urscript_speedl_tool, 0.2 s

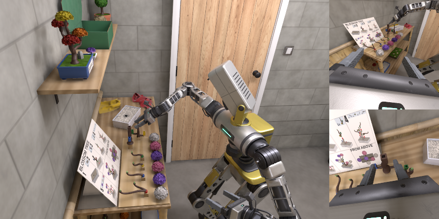R -150 841 1213, -81 57 -9, -11 0 99, 50. L 244 797 636, -66 19 72, 74 31 60, 110. Base. Camera 1034, 2 51 86, 100 -3 0

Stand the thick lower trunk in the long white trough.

speedl(in_tool([-0.002, -0.001, 0.111, 0.00, 0.00, 0.00]), a=5) # right
rq_move(139) # right
speedl(in_tool([0.000, 0.000, 0.000, 0.00, 0.00, 0.00]), a=5) # left
rq_move(0) # left
set_base([0.000, 0.000, 0.00])
